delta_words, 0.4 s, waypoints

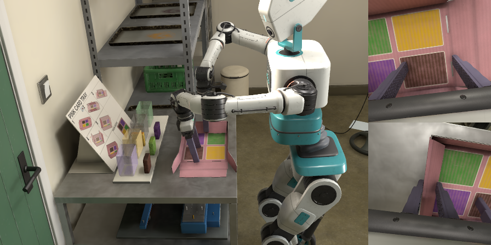R 32 972 1807, 0 100 0, -9 0 -100, 29. L -17 987 1618, 20 98 -2, -9 0 -100, 104. Base. Camera 1003, -3 46 89, 100 7 0

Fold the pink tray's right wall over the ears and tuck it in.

R down 6 away 6 tipaway 0 close 29 L right 2 down 9 near 1 tipright 1 open 1 B500500500
